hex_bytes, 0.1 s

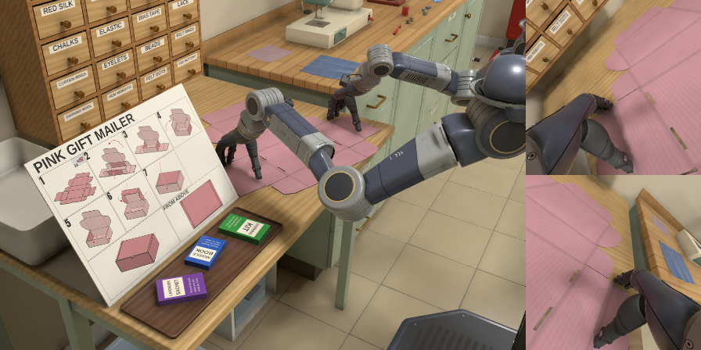R 242 735 1441, 5 100 -7, -59 9 80, 96, tips 15 -12 123, 21 106 124, 4 110 124, -13 107 122, -28 104 102. L -51 735 1180, 6 100 -6, 70 -9 -71, 96, tips 15 12 123, 21 -106 124, 4 -109 125, -13 -107 122, -28 -104 102. Base. Camera 1554, 0 54 84, 100 0 0

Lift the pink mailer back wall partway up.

7CF7AD8067FA7F27B10008008008008008008008008008008008008008008008008188DD8158028077A6000800800800800800800800800800800800800800800800800800800
